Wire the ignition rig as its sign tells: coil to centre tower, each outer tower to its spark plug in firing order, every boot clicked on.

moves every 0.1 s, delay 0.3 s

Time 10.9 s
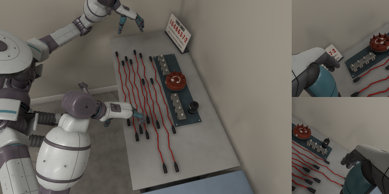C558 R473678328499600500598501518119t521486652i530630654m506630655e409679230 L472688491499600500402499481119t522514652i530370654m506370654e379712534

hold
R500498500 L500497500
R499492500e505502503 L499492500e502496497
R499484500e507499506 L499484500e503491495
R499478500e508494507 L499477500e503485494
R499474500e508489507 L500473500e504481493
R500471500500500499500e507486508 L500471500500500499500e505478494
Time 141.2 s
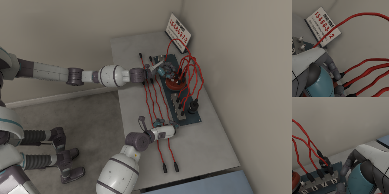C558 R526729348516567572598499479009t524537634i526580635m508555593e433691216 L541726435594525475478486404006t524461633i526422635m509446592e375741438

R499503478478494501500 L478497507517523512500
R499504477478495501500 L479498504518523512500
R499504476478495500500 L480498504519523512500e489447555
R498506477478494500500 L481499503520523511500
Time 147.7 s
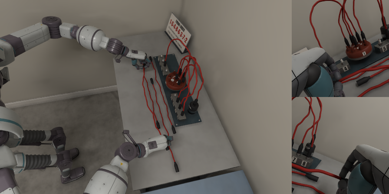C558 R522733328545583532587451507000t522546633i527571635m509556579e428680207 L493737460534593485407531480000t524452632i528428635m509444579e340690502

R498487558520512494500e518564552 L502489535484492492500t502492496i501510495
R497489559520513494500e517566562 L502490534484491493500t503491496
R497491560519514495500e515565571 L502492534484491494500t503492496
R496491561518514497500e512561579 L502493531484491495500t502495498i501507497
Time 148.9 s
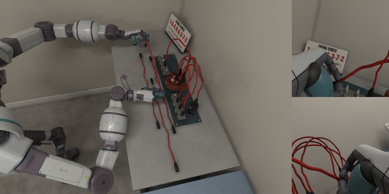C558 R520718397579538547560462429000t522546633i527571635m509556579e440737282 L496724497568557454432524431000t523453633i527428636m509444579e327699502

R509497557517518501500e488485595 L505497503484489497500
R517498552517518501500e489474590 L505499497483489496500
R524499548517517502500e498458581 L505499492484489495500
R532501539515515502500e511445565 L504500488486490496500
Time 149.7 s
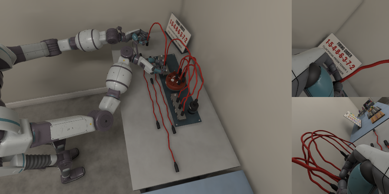C558 R531716441596523517515507401000t522546633i527571635m509556579e436718360 L500721501587526458459490409000t523453633i527429635m509444579e331727485

R522506502e491494517 L499499500500500500500t502495498i501506497
R512505501e494498510
hold
Rt504513494i503487493 Lt502494497
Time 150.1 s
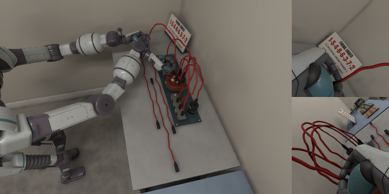C558 R545718444596524514511512401000t522546633i527571635m509556579e434709370 L501721499588524459461487409000t523453633i527428636m509444579e332729483

Rt503509496i502491495m500500499
Rt503506497i501494497
hold
hold
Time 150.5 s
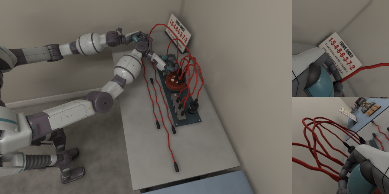C558 R547719444596524514511512401000t523546633i528571636m509556579e434709370 L501721499588524459461487409000t523454633i527428636m509444579e332729483

hold
hold
hold
hold
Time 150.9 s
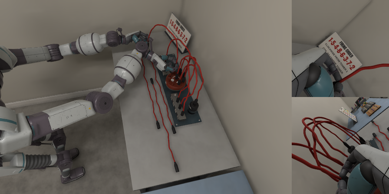C558 R547719444596525514511512401000t523545633i527571636m509556578e434709370 L501721499588524459461487409000t523454633i527428636m509444579e332729483

R500504500499500501500
R500508500
R499509500499500500500
R499508500e494505505
R500508500e491505506
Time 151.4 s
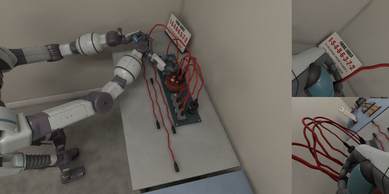C558 R547720444596525514511511401000t523545633i527571636m509556578e434709370 L501721499588524459461487409000t523454633i527428636m509444579e332729483

R500508501e491504506
hold
hold
R500500499
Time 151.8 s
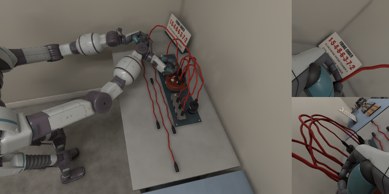C558 R547724444596525514511510401000t523545633i527571636m509556578e431710372 L501721499588524459461487409000t523454633i527428636m509444579e332729483

hold
R500501500t502508497i501492496m500500501
R500505501t503512495i502489494e494502505
R499511501e488505509
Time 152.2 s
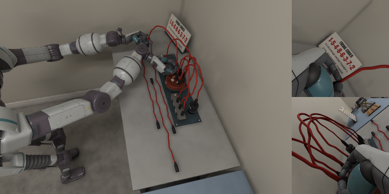C558 R547725444596525514511510401000t523545633i527571636m509556578e430711372 L501721499588524459461487409000t523454633i527428636m509444579e332729483

R499515501t503513494i503487493e484507511
R499516500t503516492i503485491e482506512
R500518500t503518491i503483490e478505517
R500521500t503520489i502481488e476503519
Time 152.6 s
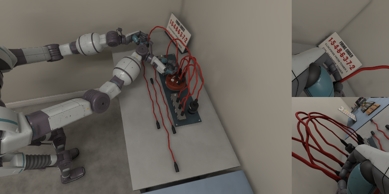C558 R547727444596525514512511401000t523546633i527571636m509556579e426712375 L501721499588524459461487409000t523454633i527428636m509444579e332729483

R499523500t504522488i504479487e483502513
Rt504524486i505477485e492502505
hold
L503503501
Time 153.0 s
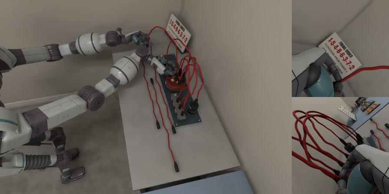C558 R547729444596525514512511401000t524546633i527571635m509556579e420713380 L500720499588524459461487409000t523454633i527428636m509444579e332729483

hold
hold
hold
R499513500
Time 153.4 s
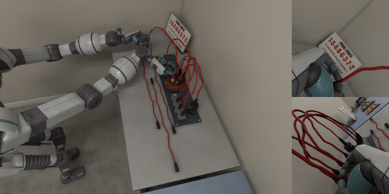C558 R547730444596524514512510401000t524546632i528571635m508556579e418713382 L500720499588524459461487409000t523454633i527428636m509444579e332729483

R499508500t503517491i503484490m500500502
R499504501t501504497i500497496m500499508e502504496
R498501501t500494501i499506500m500499509e504503495
R498500500t500492501i499507500e503503495
R495499500t500492501i499507500m500500504e501505495
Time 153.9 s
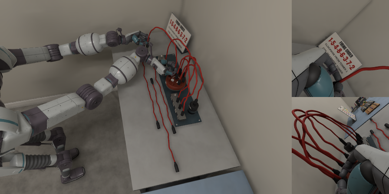C558 R547729444596525514512510401000t524546632i527571635m508556580e418714382 L501721499588524459461487409000t523454633i527428636m509444579e332729483

R488497498t500496500i499504500m500500505e498513491
R480496496t500499500i500501500m500500506e494523487
R472494492i500499500m500500505e493531480
R467493487500499500500m500500501e495536471
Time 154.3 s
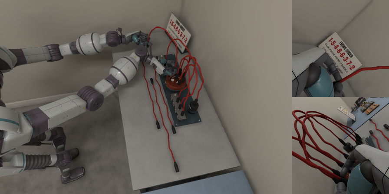C558 R546729444596526514512510401008t524538633i526579635m508555589e419715380 L501721499588524459461487409000t523454633i527428636m509444579e332729483

R469494479500494500500e498544455
R475497472500489500500e502548440
R478500467500485500500e506545430 L501501498
R482501461500480500500e504544419 L504501489500496500500
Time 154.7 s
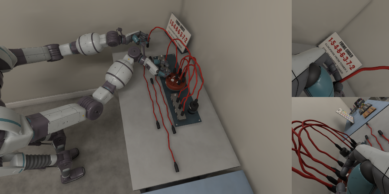C558 R532726439595526517515511402009t524538633i526579635m509555593e416732366 L501721499588524459461487409000t523454633i527428636m509444579e332729483

R486503454501475499500e499541408 L508502479500491500500
R492505450501473499500e497535404 L512506468499485501500t502493497i502507496e526542449
R497503451501472500500e499523405 L514503463499480500500t502491496i502509495e534544435
R500505453500472500500e496515408 L515506462500477500500t502489495i502510494e540542425
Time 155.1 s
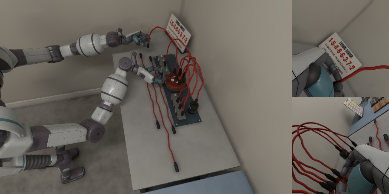C558 R524726425587526542541511409008t524538633i526578635m509554593e418750334 L502722496590524464466487407000t523454633i527428636m509444579e334735478

R503505452500472499500e498505405 L516505464500476500500t503488495i502512494e543533423
R505506451501471500500e494499408 L516504465499475500500t503487494i502513493e543518436
R507506449501471500500e490494415 L517505465499475500500t503487493e542502455
R507505452501475499500e496485421 L519504465500475500500e544492465
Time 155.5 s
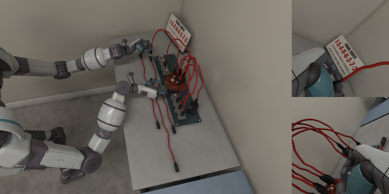C558 R523728407564526572572512431008t524538633i526578635m509554593e417757297 L509723483596525491494486401000t523453633i528428636m509444579e349750451

R508504458501480499500e507474425 L522506465500475500500e549488459
R508503467501486500500 L528507462499478500500e553484451
R507503475500490500500 L534507459499481501500e555476455
R504502485500494500500 L535506466500488501500e548469477
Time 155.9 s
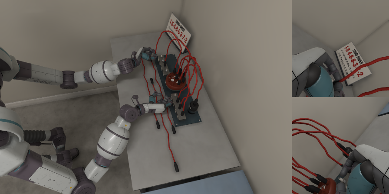C558 R524730389536525590591512460008t524538633i526578635m509554593e417752265 L516725470594525524528485405000t523453633i527428636m509444579e367749434

L533506479e536467500
R501499500 L526505494e525471511
L519505501e517480508
L511503502e510489503
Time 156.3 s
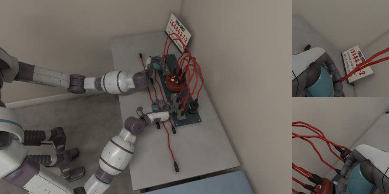C558 R526731382527525593594513469008t524538633i526578635m509554593e419744253 L530728458588525540544486412000t523453633i527428636m509444579e386738424

L505501500t503488494e504496500
L501499499500500500500t502489495i502512494e501499500
Lt502493497i502508496m500500499
Lt501494498i501506497
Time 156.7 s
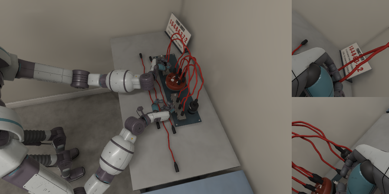C558 R526731383527525593594513469008t524538633i526578635m509554593e420744253 L535729458588525540544485412000t523453633i527428636m509444579e391732426

R500500500
Lt502494497
hold
hold
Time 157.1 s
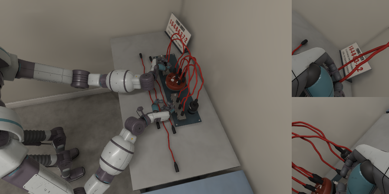C558 R526731383527525593594513469008t524538633i526578635m509554593e420744253 L535729458588525540545485412000t523453633i527428636m509444578e391732426

hold
hold
L502501501499500507500e506492506
L504502501498500512500e510484510
